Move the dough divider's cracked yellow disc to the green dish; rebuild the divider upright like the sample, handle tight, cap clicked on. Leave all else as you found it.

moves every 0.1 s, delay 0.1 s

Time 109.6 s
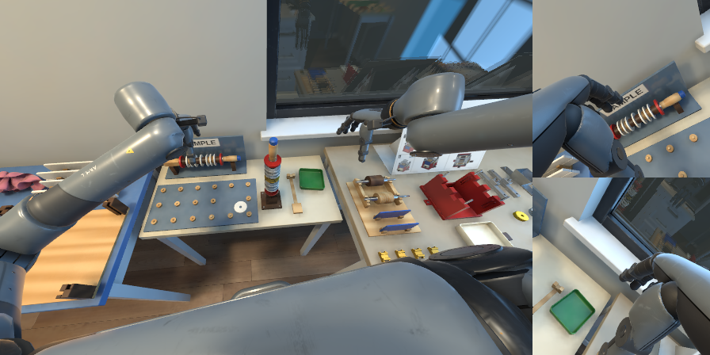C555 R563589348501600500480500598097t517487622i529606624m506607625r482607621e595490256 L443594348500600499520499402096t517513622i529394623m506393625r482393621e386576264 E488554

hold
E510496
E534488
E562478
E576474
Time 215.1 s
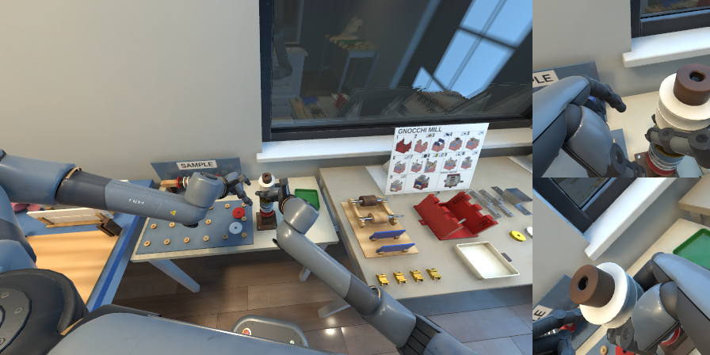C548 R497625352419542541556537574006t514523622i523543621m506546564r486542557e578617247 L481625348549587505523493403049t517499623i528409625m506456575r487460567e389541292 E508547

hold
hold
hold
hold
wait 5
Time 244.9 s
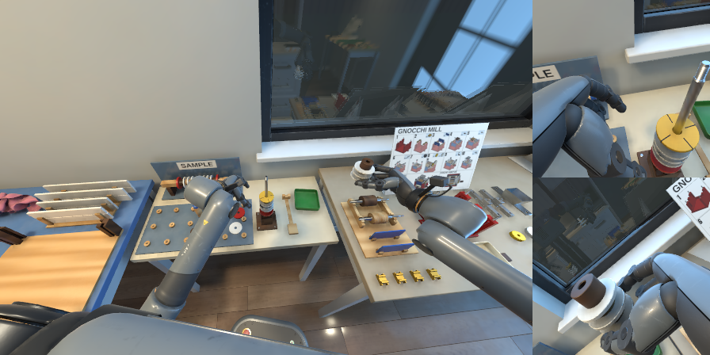C548 R574599345417534545551513585032t517512624i526577625m506545563r486543556e623571216 L481628349549587506523494403049t517499624i528410625m506456574r487460566e431622246 E508547

hold
hold
L501500500i500499500
L509503501t500498500i500501500
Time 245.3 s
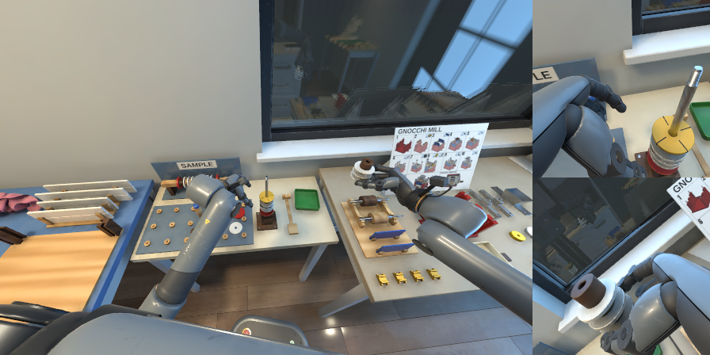C548 R574599345417534545551513585032t517512624i526577625m506545563r486543556e623571216 L482628349550587506523494403049t517499624i528410625m506456574r487460566e431622246 E508547

L517506501t500493500i500506500m500500499r500500499
L525508502t500499500i500499500m500500501r500500501e499499511
L529510503499500500500i500499500e497498515
L526508503m500500501r500500501e504499512
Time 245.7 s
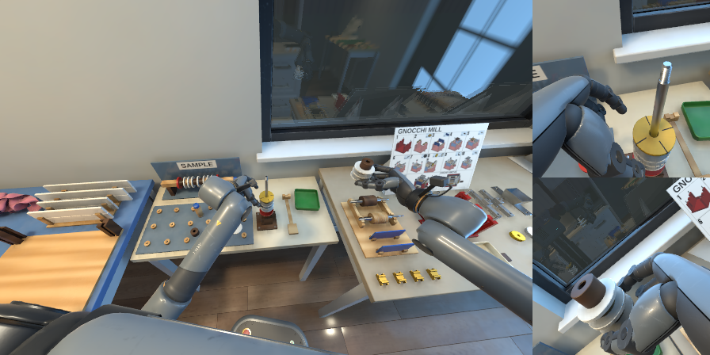C548 R574599345417534545551513585032t517512624i526577625m506545563r486543556e623571216 L491632350549587506523493403046t517496624i527410625m506456575r487460567e431622251 E508547

L520504502
L511500500
hold
L500500500
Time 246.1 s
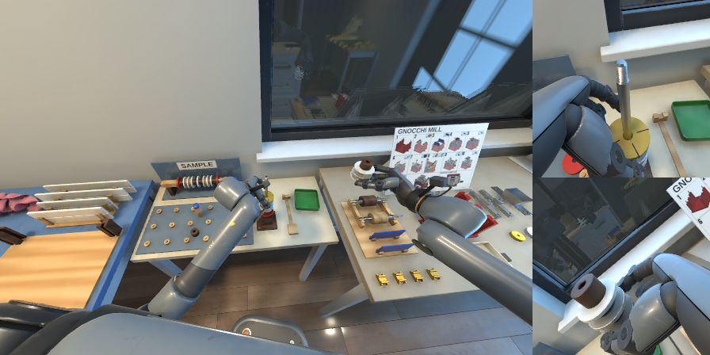C548 R574599345417534545551513585032t517512624i526577625m506545563r486543556e623571216 L497632350550587505523493403047t517497624i527410625m506456575r487460567e434622252 E508547

hold
Lt500498500i500501500
Lt500496500i500503500
Lt500496500
Lt500496500i500503500
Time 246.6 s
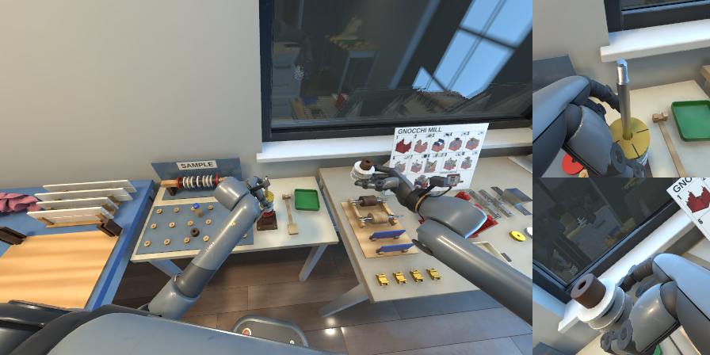C548 R574599345417534545551513585032t517512624i526577625m506545563r486543556e623571216 L497633350550587505523493403045t517496624i527412625m506456575r487460567e434622252 E508547

Lt500496500i500503500
Li500503500
Lt500497500i500503500
Li500503500
Lt500497500i500504500
Li500504500
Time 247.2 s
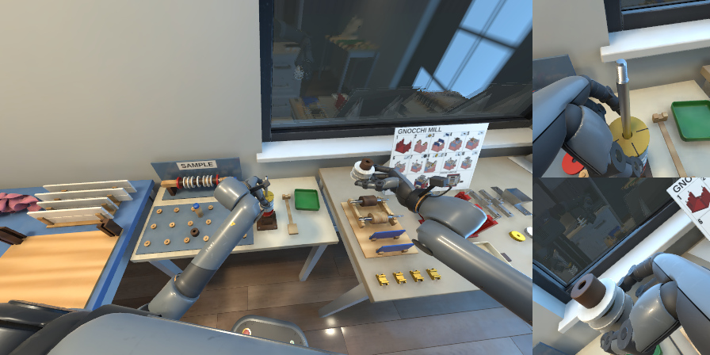C548 R574599345417534545551513585032t517512624i526577625m506545563r486543556e623571216 L497633350550587505523493403036t517490624i527418625m506456575r487460567e434622252 E508547

Lt500502500i500504500
Li500505500
Lt500498500i500503499r500500499
Lt500489500i499507499m500500497r500500497
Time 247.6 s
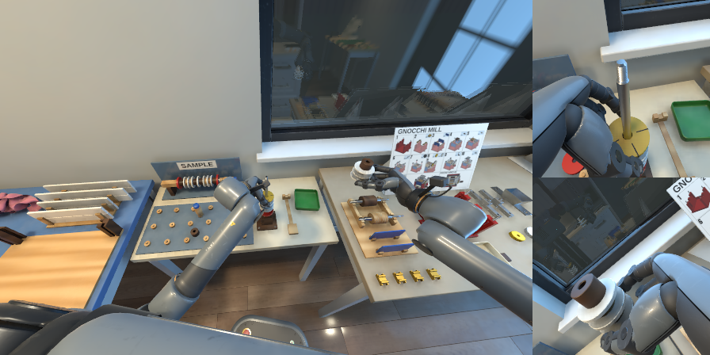C548 R574599345417534545551513585032t517512624i526577625m506545563r486543556e623571216 L497633350550587505523493403036t517492624i526422625m506456575r487460567e434622252 E508547

Lt501482499i499512498
Lt501483498i499514498m500500497r500500497
Lt502483498i499516497m500500497r500500497
Li499517497m500500497r500500497
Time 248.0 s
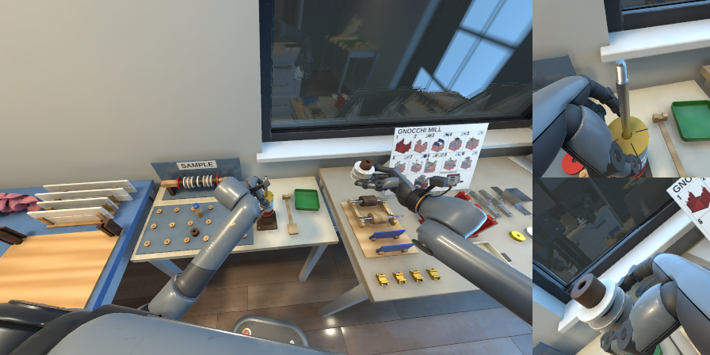C548 R574599345417534545551513585032t517512624i526577625m506545563r486543556e623571216 L497633350550587505523493403032t516487624i526422625m506456572r487460564e434622252 E508547

Lm500500497r500500497
Lt503484498m500500497r500500497
hold
Lm500500497r500499497
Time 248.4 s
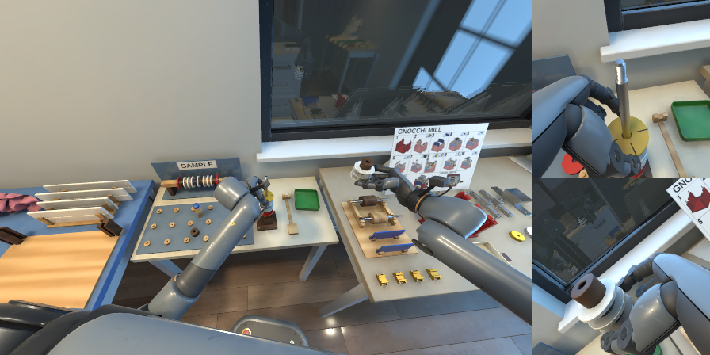C548 R574599345417534545551513585032t517512624i526577625m506545563r486543556e623571216 L497633350550587505523493403032t516487624i526422625m506456567r487460559e434622252 E508547

hold
L499498500m500500497
L499490500t503484498r500499499
L500480500
L500469500e500498516
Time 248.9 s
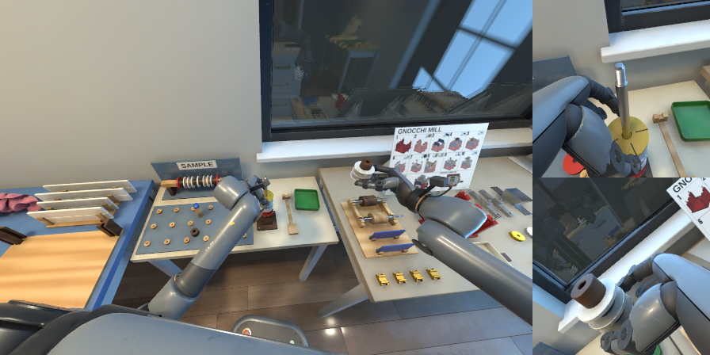C548 R574599345417534545551513585032t517512624i526577625m506545563r486543556e623571216 L497630350550587505523493403032t516487624i526422625m506456564r487458557e435622254 E508547

L500460500e498496523
L500457500e497494527
L500457500e500493529
L502458501e506492530
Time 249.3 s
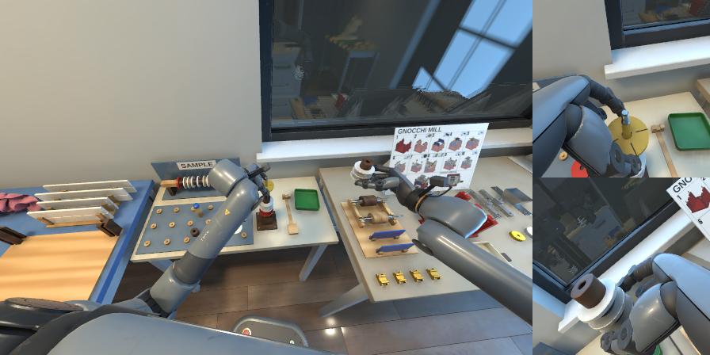C548 R574599345417534545551513585032t517512624i526577625m506545563r486543556e623571216 L497613350550587506523493403032t516487624i526422625m506456564r487458557e434620265 E508547

L508460504
L526472514500500501500e512483541
L544486525500500503500e516478547
L554496531500500504500e518473548
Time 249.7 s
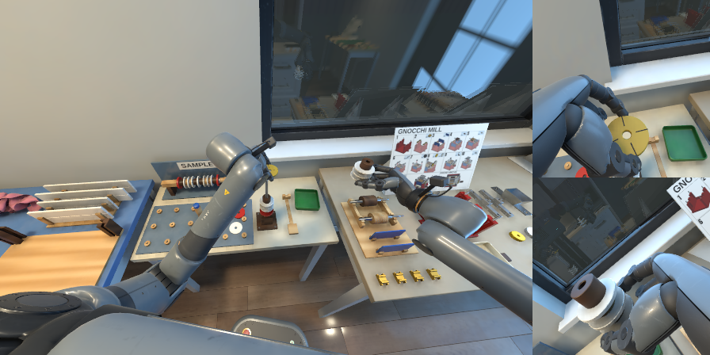C548 R575599345417534545551513585032t517512624i526577625m506545563r486543556e624572216 L505599355549587506524493403032t516487624i526422625m506456564r487458557e440613282 E508547

L556502531500500503500e522472542
L552513528500500503500e517473534
L546528524500500503500e516480523
L531544518500500502500e507490511
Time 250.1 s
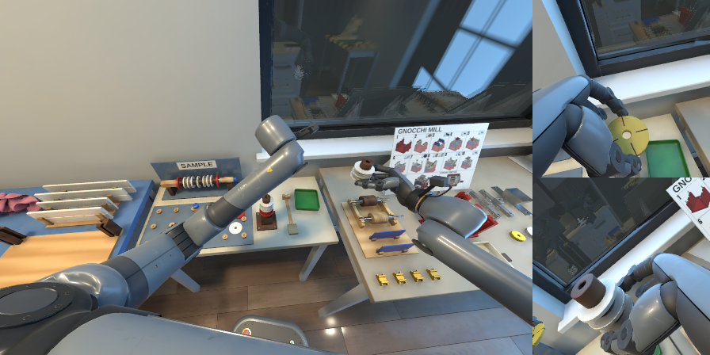C548 R574599345417534545551513585032t517512624i526577625m506545563r486543556e623572216 L527602367543590505524494403032t516487624i526422625m506456564r487458557e448602297 E508547

L521557511500500502500e500497503
L515562509500500502500t504484498m500499499r500499500e501501498
L514562508500500502500e504499501
L515564507500500503500e509498501
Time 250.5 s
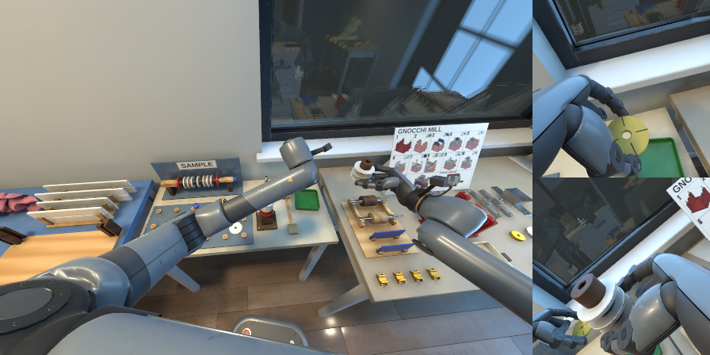C548 R575599345417534545551513585032t517512624i526577625m506545563r486543556e624572216 L537626373539592504524494403032t516487624i526422625m506455564r486457557e450600299 E508547

L514562507501500503500e517500497
L514563507500500502500e525501494
L513559506500500502500e529500494
L508546503
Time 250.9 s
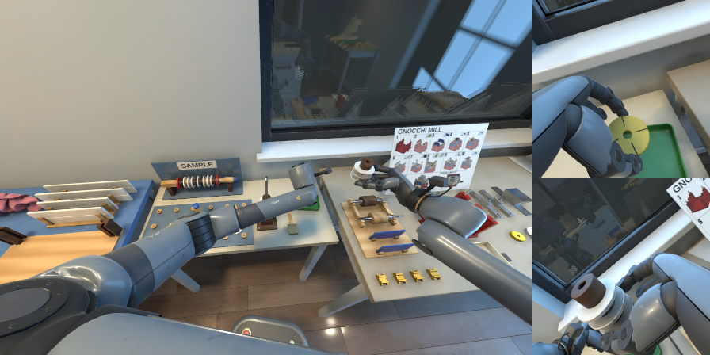C548 R574599345417534545551513585032t517512624i526577625m506545563r486543556e623572216 L542653377535594504525495403032t517488624i526422625m506455563r486457557e460599298 E508547

L503530500
L500515499
hold
hold
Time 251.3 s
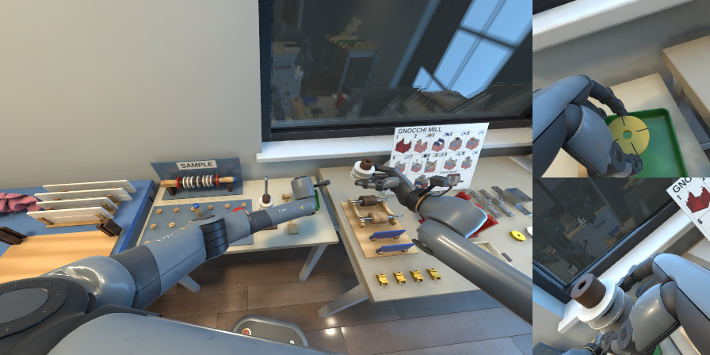C548 R574599345417534545551513585032t517512624i526577625m506545563r486543556e623571216 L544663377534594504525495403032t517488624i526422625m506455563r486457557e463600296 E508547

hold
L501506500
L500512500
L500516500
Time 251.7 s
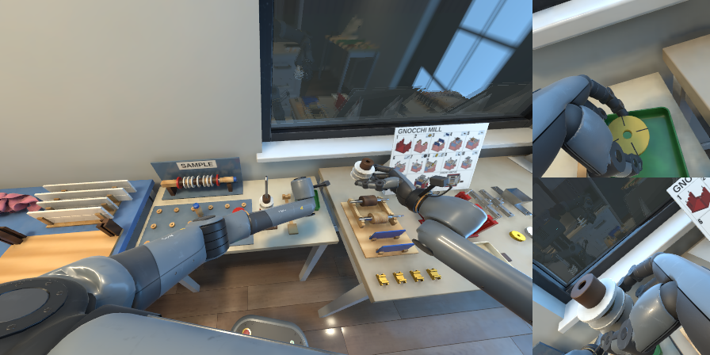C548 R574599345417534545551513585032t517512624i526577625m506545563r486543556e623571216 L544665377534594504525495403032t517488624i526422625m506455563r486457557e465600295 E508547

L499519500
L500517499
L500512500e506496500
L500506500
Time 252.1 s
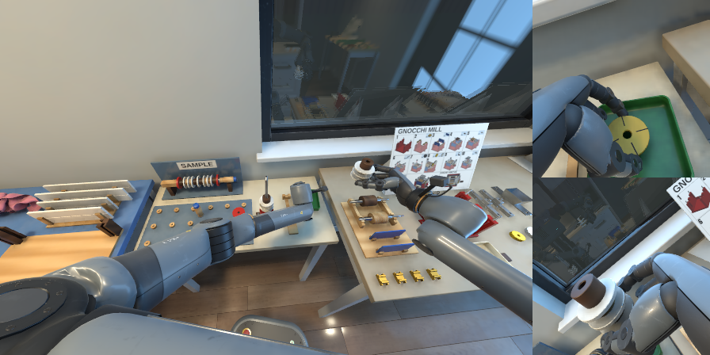C548 R574599345417534545551513585032t517512624i526577625m506545563r486543556e623571216 L544673377534594504525495403032t517488624i526422625m506455563r486457557e469599294 E508547

hold
hold
hold
hold
L500501500
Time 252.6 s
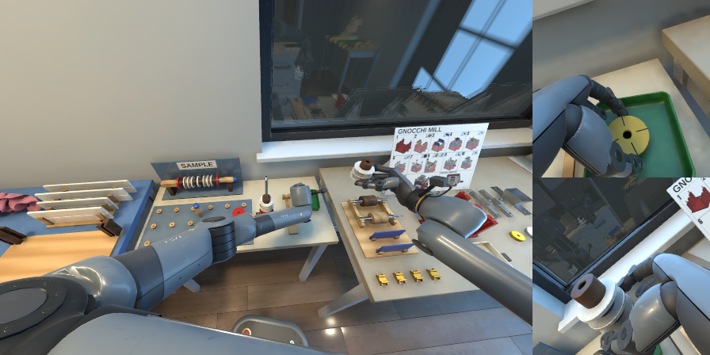C548 R574599345417534545551513585032t517512624i526577625m506545563r486543556e623571216 L544674377534594504525495403032t517488624i526422625m506455563r486457557e469599295 E508547

L500503500
L500504500e501497503
L500504500e500496504
L500500500e500501499
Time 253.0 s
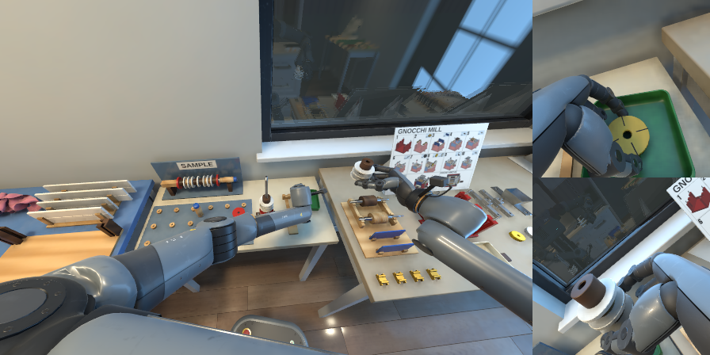C548 R574599345417534545551513585032t517512624i526577625m506545563r486543556e623571216 L544675377534594504525495403032t517488624i526422625m506455563r486457557e469598295 E508547

Le501502497
hold
Lt501483498
hold
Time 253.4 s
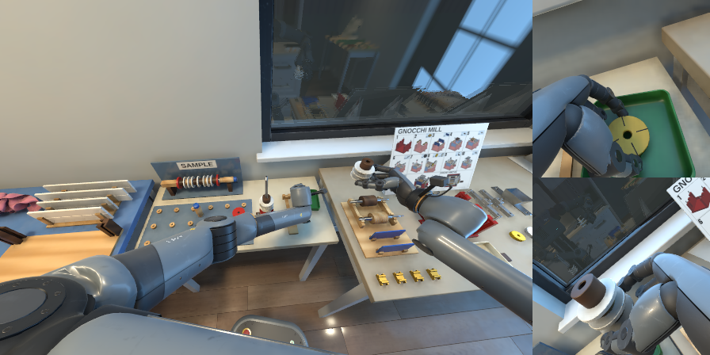C548 R574599345417534545551513585032t517512624i526577625m506545563r486543556e623571216 L544675377534594504525495403032t517488624i526423625m506455563r486457557e470598295 E508547

hold
L499500500t502486499i499514498
Lt501494500i500506500
Lt501500500i500499500
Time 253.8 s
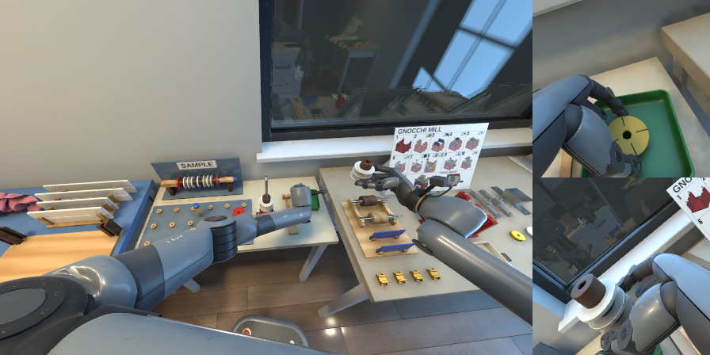C548 R574599345417534545551513585032t517512624i526577625m506545563r486543556e623571216 L544675377534594504525495403032t516488623i526422625m506455563r486457557e469598295 E508547

Lt500501500i500499500
Lt500502500i500498500
Rt504528494i498474493 Lt500502500i500498500
Lt500504500i500496500
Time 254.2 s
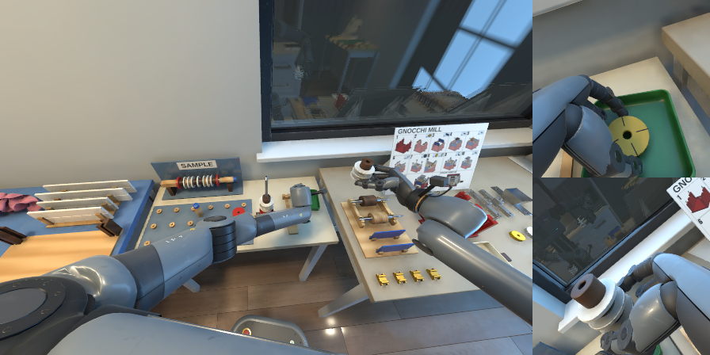C548 R574599345417534545551513585032t517512624i526577625m506545563r486543556e623571216 L544675377534594504525495403036t516490624i527420625m506455563r486457557e469598295 E508547

Li500496500
Lt500501500i500496500
hold
hold
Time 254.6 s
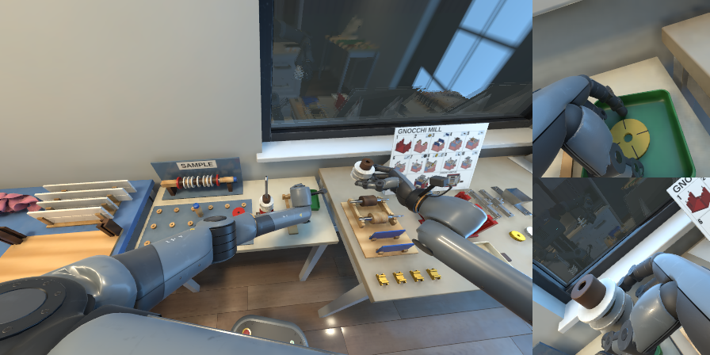C548 R574599345417534545551513585032t516513623i526577625m506545563r486543556e623571216 L544675377534594504525495403041t516493624i527416625m506455563r486457557e469598295 E508547

hold
L500491500
L500480500
L499472497m500501505r500502504
L497467491i500501500m500500506r500502506
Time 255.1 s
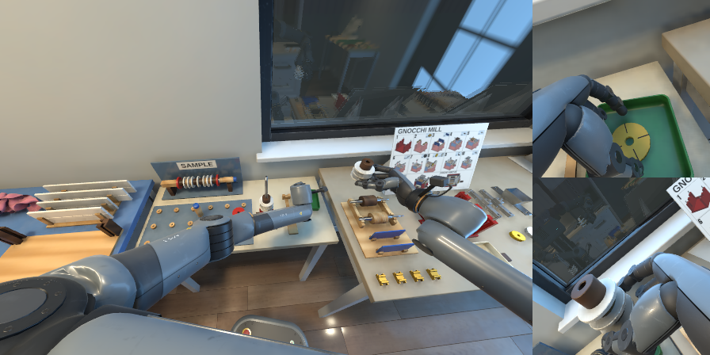C548 R574599345417534545551513585032t516513623i526577625m506545563r486543556e623571216 L544671377534594504525495403041t516493624i527415625m506455563r486457557e466599296 E508547

L492463476500499500500t501499500m500500506r500502507
L488460460500497499500m500500506r500501505e460515493
L485460452500496499500m500500505r500500504e463515489
L484460450500496499500m500501504r500500502e469513487
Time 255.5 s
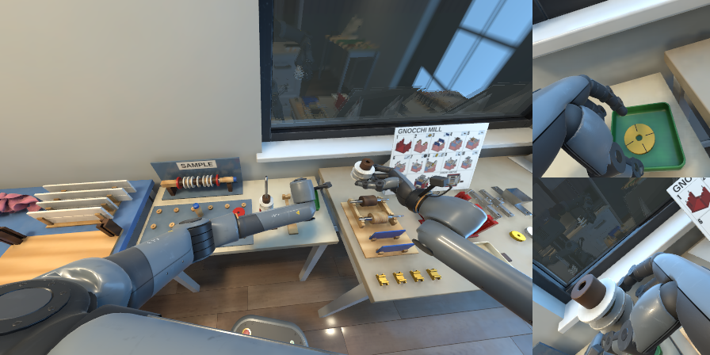C548 R574599345417534545551513585032t516513623i526577625m506545563r486543556e623571216 L540653364535593506528496404039t517492624i527416625m506456572r487460565e448605294 E508547

L483461451500497499500e474511485
L479463452499497500500r500500501e476510484
L470470455499496500500e472510482
L460478458500496499500e464510478
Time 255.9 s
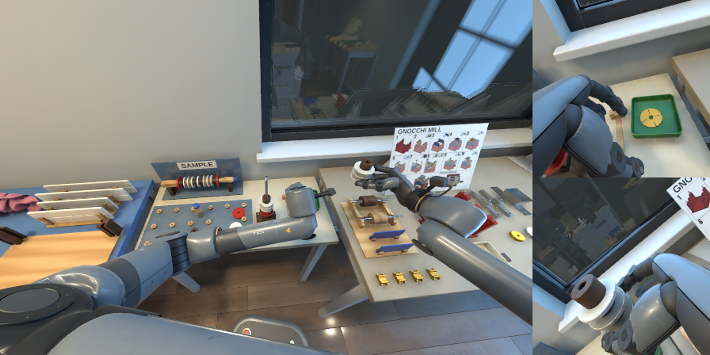C548 R574599345417534545551513585032t516513623i526577625m506545563r486543556e623572216 L531636343536593508533496406039t517492624i527416625m506457574r487460566e436610287 E508547

L450488463500496499500e455507473
L443497470499496499500e449502468
L440507480499496499500e445495465
L439516490500496499500e443487463
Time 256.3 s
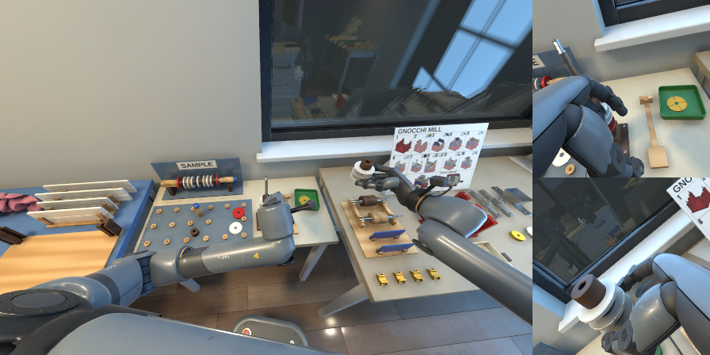C548 R575599345417534545551513585032t516513623i526577625m506545563r486543556e624571216 L509631329538592511538495408039t517492624i527416625m506457575r487459567e414610273 E508547

L441525501500496500500e447481465
L444531511500497500500e456477470
Rt506527495 L448535517500497499500e465477476
L450537520500496499500e472479480
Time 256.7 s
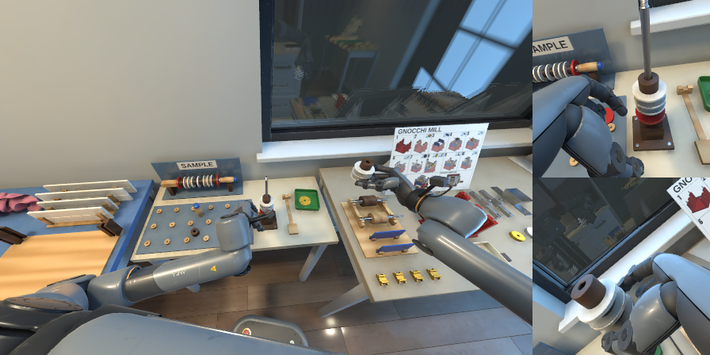C548 R575599345417534545551513585032t516513623i526577625m506545563r486543556e624571216 L487641330538592513542495410039t517492624i527416625m506457575r487459567e398604262 E508547

L451537521500496499500e480483485
L455535519500497499500e486487488
L471530512e495496492
L489524505501499500500e502504496
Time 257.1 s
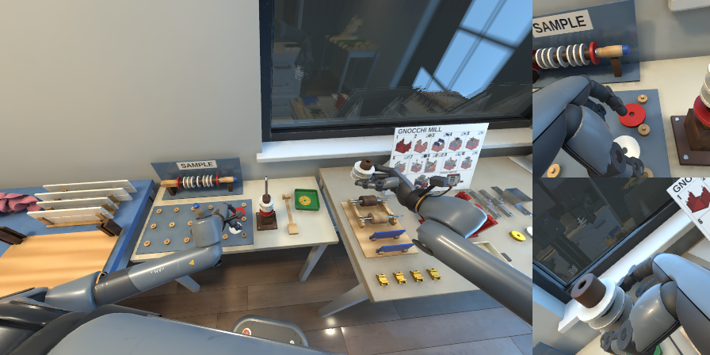C548 R575599345417534545551513585032t517513623i526577625m506545563r486543556e623571216 L466657339539591514547494412039t517492624i527416625m506457575r487459567e388596255 E508547

L498514501
L500504500
hold
hold
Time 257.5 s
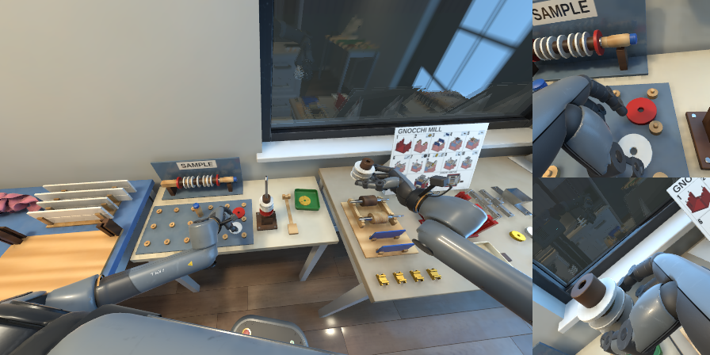C548 R574599345417534545551513585032t517513623i526577625m506545563r486543556e623571216 L463663340539591515547494412039t517492624i527416625m506457575r487459567e389597254 E508547

L501509499500499500500t500504500i501496500
L502519499
L502523499
L501520500
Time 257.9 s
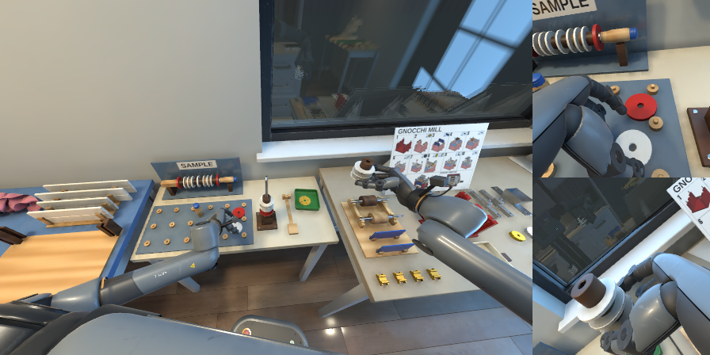C548 R574599345417534545551513585032t517513623i526577625m506545563r486543556e623571216 L463668340539591516548494413043t517495624i527413625m506457575r487459567e392600253 E508547

L500512500
hold
hold
hold
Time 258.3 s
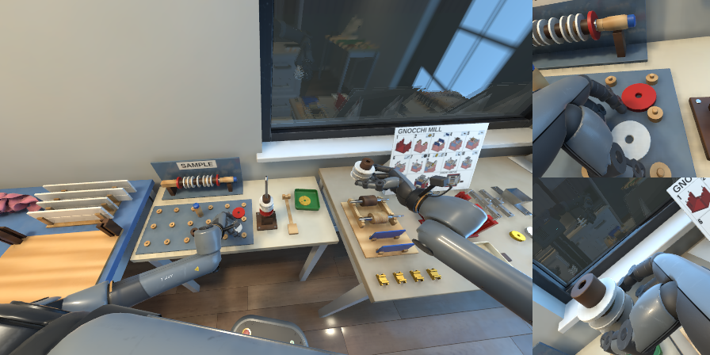C548 R574599345417534545551513585032t517513623i526577625m506545563r486543556e623571216 L464673340539591516548494413044t517495624i527412625m506457575r487459567e393602253 E508547

L500501500
L500503500
L500504500
L500505500
L500500500
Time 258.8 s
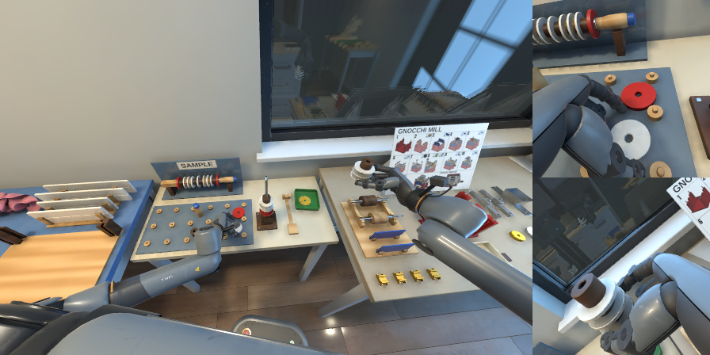C548 R574599345417534545551513585032t517513623i526577625m506545563r486543556e623571216 L464674340539591516548495413044t517495624i527412625m506457575r487459567e393602253 E508547

hold
hold
hold
hold
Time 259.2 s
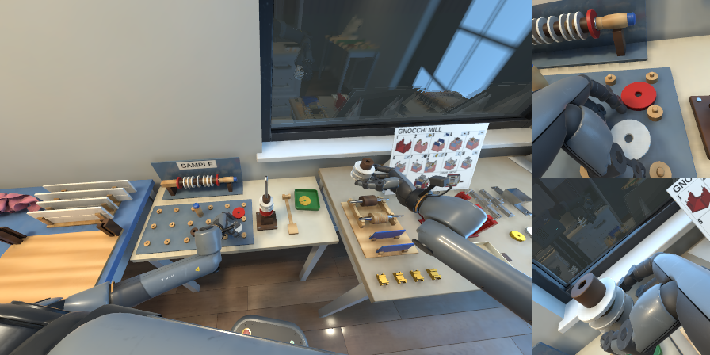C548 R574599345417534545551513585032t517513623i526577625m506545563r486543556e623571216 L464674340539591516548495413044t517495624i527412625m506457575r487459567e394602253 E508547

hold
Lt500499500
Lt500493500i500506500
Lt500488500i499511500
Li499511500
Lt499491500i499511500
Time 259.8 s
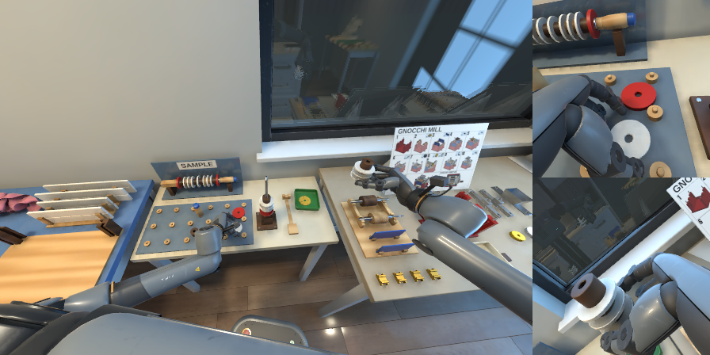C548 R574599345417534545551513585032t517513623i526577625m506545563r486543556e623571216 L464674340539591516548495413036t517490624i527417625m506457575r487459567e394602253 E508547

Lt499492500i499512500
Lt500498500i500506499r500500499
Li500505498m500500498r500500498
Lt500493499i499509498r500500497
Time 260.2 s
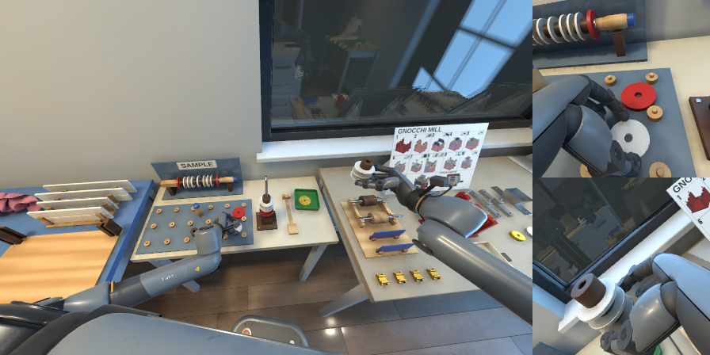C548 R574599345417534545551513585032t517513623i526577625m506545563r486543556e623571216 L464673340539591516548495413027t517486624i526428625m506457574r487459566e393602253 E508547

Lm500500497
Lt500493499r500500498
Lt500493499m500500498
L500497499t500494499i500506498r500500498
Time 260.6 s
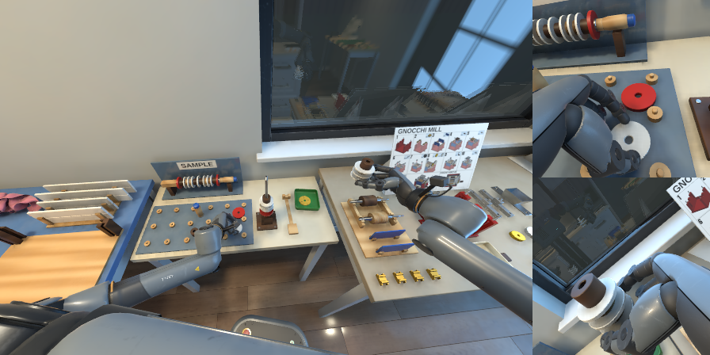C548 R574599345417534545551513585032t517513623i526577625m506545563r486543556e623571216 L464673340539591516548494413021t517482623i526431625m506457571r487459563e393602253 E508547

L500490500t500493499i499507498m500500498
L500484501t500492499i499508498r500499498
L500482500t501491499m500500497r500499498
L500488499t501492499m500500497r500500497
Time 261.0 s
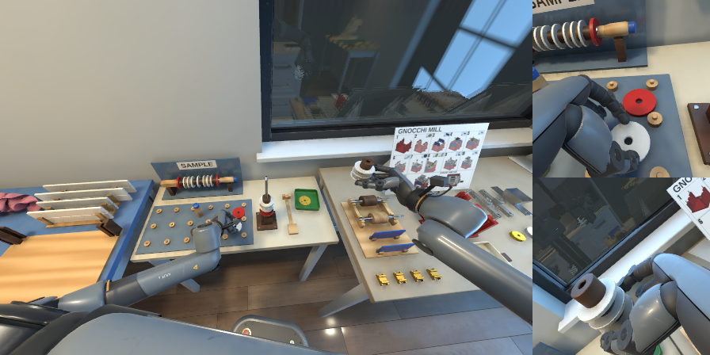C548 R574599345417534545551513585032t517513623i526577625m506545563r486543556e623571216 L464667340539591516548494413021t516482623i526431624m506456569r487459561e392600253 E508547

L500495500m500500497r500499497
L500499500m500500497
Lr500499498
hold
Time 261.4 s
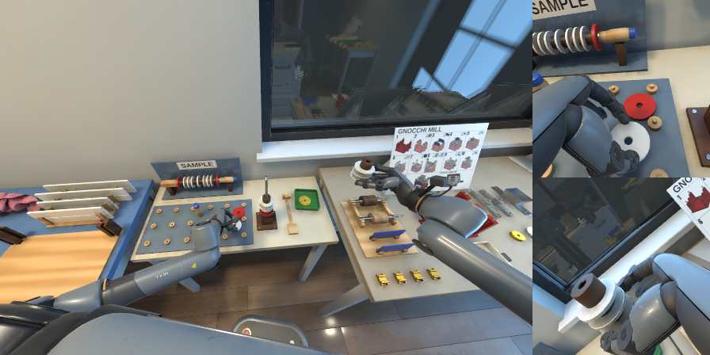C548 R574599345417534545551513585032t517513623i526577625m506545563r486543556e623571216 L464666340539591516548494413021t516482623i526431624m506456565r487458558e391600253 E508547

L500493500m500499499
L500483500
L504469502500501500500e492489508
L510456505499503500500e491485516
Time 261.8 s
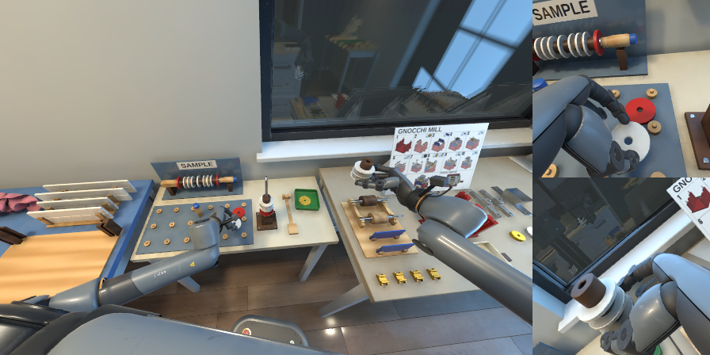C548 R574599345417534545551513585032t517513623i526577625m506545563r486543556e623571216 L464661340539591516548494413022t516482623i526431624m506456564r486458557e390599253 E508547

L516447508499505500500t501491499e493485521
L520443509499507500500e496486525
Rt504528495i498474494 L521442509499507500500e499487528
L520443509499507500500e502488529
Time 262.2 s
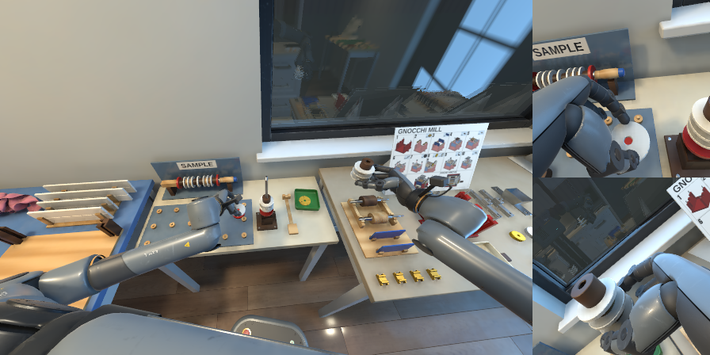C548 R574599345417534545551513585032t517513623i526577625m506545563r486543556e623571216 L472635344540591511540493409022t516482623i526431624m506455564r486458557e387591264 E508547

L520442510499507500500t501492499e505488531
L520442509499507500500e508488533
L520443509499507500500e510487534
L520445509499507500500e513486535
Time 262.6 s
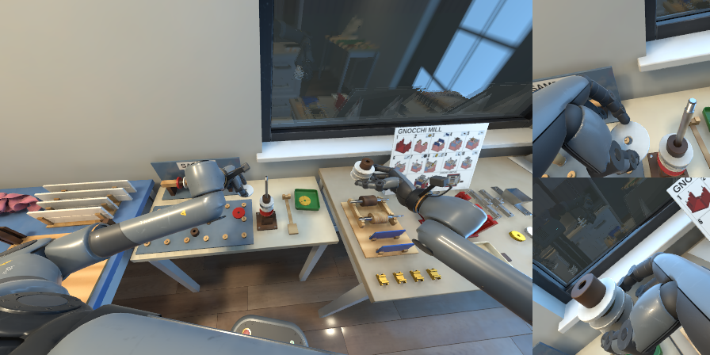C548 R574599345417534545551513585032t516513623i526577625m506545563r486543556e623571216 L480613347541591506531492405022t516482623i526431624m506455564r486458557e389587275 E508547

L516456507500506500500
L511469505500504500500
L506483503500502500500
hold
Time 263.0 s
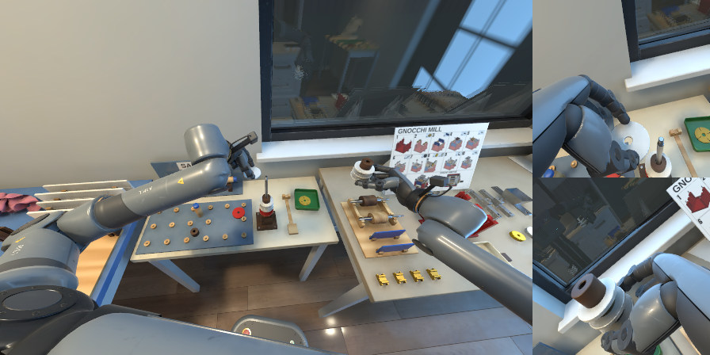C548 R574599345417534545551513585032t516513623i526577625m506545563r486543556e623571216 L486596350541591503524492403022t516482623i526431624m506455564r486458557e395582288 E508547

hold
L506500500
L514501501m500500499
L523502502
